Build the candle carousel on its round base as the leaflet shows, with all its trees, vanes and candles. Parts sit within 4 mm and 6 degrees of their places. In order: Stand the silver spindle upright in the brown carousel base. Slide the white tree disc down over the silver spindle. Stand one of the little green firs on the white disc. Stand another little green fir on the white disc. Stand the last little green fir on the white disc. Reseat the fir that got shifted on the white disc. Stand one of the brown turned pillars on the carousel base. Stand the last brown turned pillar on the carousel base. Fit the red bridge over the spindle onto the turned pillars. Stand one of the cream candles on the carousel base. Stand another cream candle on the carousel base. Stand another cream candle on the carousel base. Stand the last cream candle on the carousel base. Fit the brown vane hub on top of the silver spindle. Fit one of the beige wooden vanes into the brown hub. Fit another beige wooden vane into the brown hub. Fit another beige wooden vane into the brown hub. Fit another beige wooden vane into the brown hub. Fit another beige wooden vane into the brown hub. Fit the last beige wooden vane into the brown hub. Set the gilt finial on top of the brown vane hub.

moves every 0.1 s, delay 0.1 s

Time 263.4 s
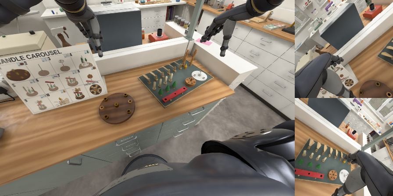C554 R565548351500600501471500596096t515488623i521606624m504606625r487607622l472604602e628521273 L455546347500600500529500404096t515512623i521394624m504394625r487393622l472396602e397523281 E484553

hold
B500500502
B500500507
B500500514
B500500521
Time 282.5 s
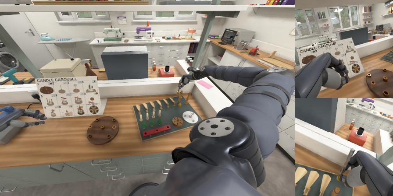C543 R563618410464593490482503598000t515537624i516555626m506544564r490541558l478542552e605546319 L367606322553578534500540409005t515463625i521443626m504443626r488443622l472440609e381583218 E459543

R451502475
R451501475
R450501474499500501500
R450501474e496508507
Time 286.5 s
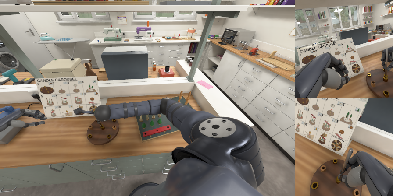C543 R425631338462592490480503598000t515537624i516555626m506544564r490541558l478542552e526598339 L367606322553578534501540408005t515463625i521443626m504443626r488443622l472440609e381583218 E459543

R500505500
R500504500
R500502500
hold
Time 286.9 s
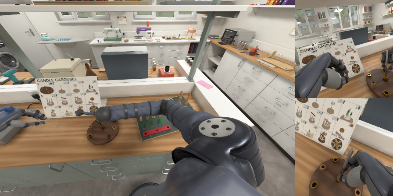C543 R425633338463592490480503598000t515537624i516555626m506544564r490541558l478542552e527598338 L367606322553578534501540408005t515463625i521443626m504443626r488443622l472440609e381583218 E459543

hold
Ri501493498r500501500
Rt501503499i501500500m500499503
Rt500487502i499517502m499499520r500500501
Rt499467502i503535502m498519549r500499503l501499502
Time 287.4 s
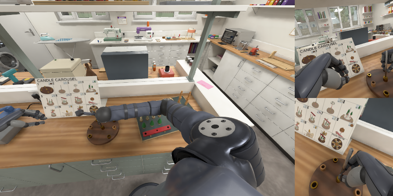C543 R425633338463592490480503598000t515537624i516556626m506544565r490542558l478542552e527599338 L367606322553578534501540408005t515463625i521443626m504443626r488443622l472440609e381583218 E459543

Rt500458500i506541499m499552555r500498506l501499504
Rt501467497i506530497m499557538r500500505l501498505
Rt501480497i505517497m502539512r500500504l500500503
Rt500490497i503508498m502518500l500500502
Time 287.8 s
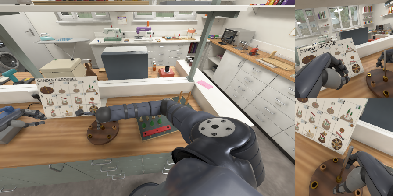C543 R425633338462592490480502598078t515498626i521598626m505586625r490540563l479540556e527599338 L367606322553578534501540408005t515463625i521443626m504443626r488443622l472440609e381583218 E459543

Rm501510499r500500502l500500502
hold
Rm500503500r500499501
Rt500499500l500499501
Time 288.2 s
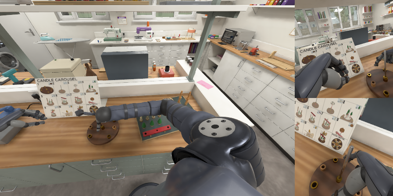C543 R425633338462592490480502598096t515489623i524605624m506606625r490541565l479540559e527599338 L367606322553578534501540408005t515463625i521443626m504443626r488443622l472440609e381583218 E459543

hold
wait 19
Re499492506
Re497480512
Re497471516
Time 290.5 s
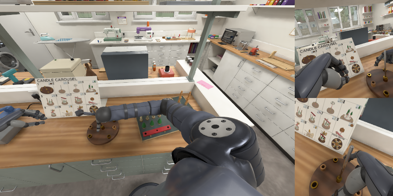C543 R425633338462592490480503598096t515488623i524606624m506606625r490540566l478539560e526597339 L367606322553578534501540409005t515463625i521443626m504443626r488443622l472440609e381583218 E459543

Re496468515
Re495468513
Re494467512
Re492467510
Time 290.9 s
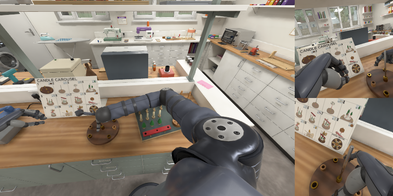C543 R425633338462592490480502598096t515488623i524606624m506606625r490540566l478539560e525584345 L367606322553578534500540408005t515463625i521443626m504443626r488443622l472440609e381583218 E459543

Re491467508
Re490466506
Re489466504
Re491474502
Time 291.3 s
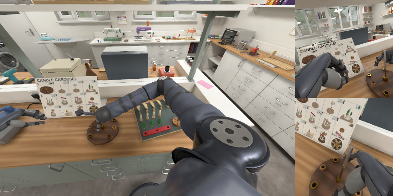C543 R425633338462592490480502598096t515488623i524606624m506606625r490540566l478539560e521570349 L367606322553578534501540408005t515463625i521443626m504443626r488443622l472440609e381583218 E459543

hold
R501500500
hold
hold
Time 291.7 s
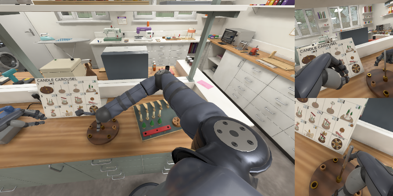C543 R425633338462592490480503598096t515488623i524606624m506606625r490540566l478539560e519563349 L367606322553578534501540409005t515463625i521443626m504443626r488443622l472440609e381583218 E459543

hold
hold
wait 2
R508492503500501500500t500510502i500496501m500496500
R517485506500503500500t500518502i500488501m500488500e516488505
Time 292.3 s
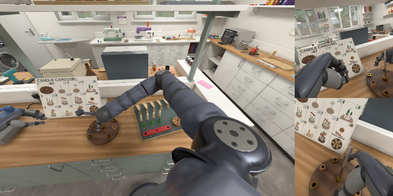C543 R425633338463592490480503598096t515488623i524606624m506606625r490540566l478539560e519563349 L367606322553578534501540408005t515463625i521443626m504443626r488443622l472440609e381583218 E459543

R531486512500507500500i500487501m500488500e525487506
R543493516500510499500t500511500i500489500m500488500
R549498519500511499500t500510500i500490500m500488500
R550500519499512499500t500506500i500490500m500488500
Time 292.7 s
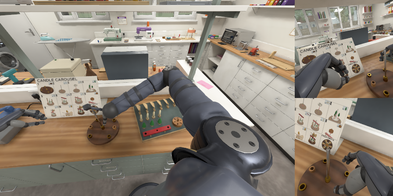C543 R438628343462592494489502599072t515505625i524591626m506593625r490540566l478539560e530560352 L367606322553577535501540409005t515463625i521443626m504443626r488443622l472440609e382583218 E459543

R550499519499512499500t500506500i500490500m500488500e542496500
R549499519500512498500i500496500m500495500e539494498
R549499519500512498500i500496500m500496500e541494496
R549499519500512499500t500503500 Le498497498
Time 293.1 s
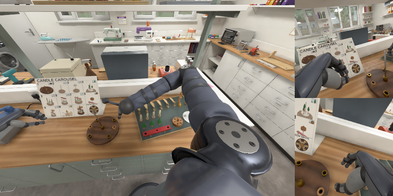C543 R459628352463593500507503600052t515513625i524580626m506579625r490540566l478539560e548558352 L367606322553578534501540408005t515463625i521443626m504443626r488443622l472440609e381583218 E459543

R549499519500512499500t500502500m500498500
R549499519500512498500t500506499i499496499m500496499r500501498l501500498
R549499519499511498500t500501500i500500499m501500500r500501500l501500500
R548499518499511499500i500501500m500501500r500500501
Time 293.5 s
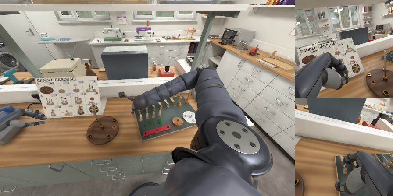C543 R481627361465593506525503597046t515516625i524577626m506577625r490540565l478539559e566557348 L367606322553578534500540408005t515463625i521443626m504443626r488443622l472440609e381582217 E459543

R548499518500512499500l500500501
R549499517500512499500
R551499513500512499500
R552499508500513499500
